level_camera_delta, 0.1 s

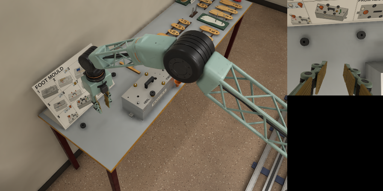R -208 1052 756, 2 100 -1, 74 -1 67, 45. Base. Camera 1187, 0 79 62, 100 -1 0

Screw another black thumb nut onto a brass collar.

R446520483501483502500 B500500500
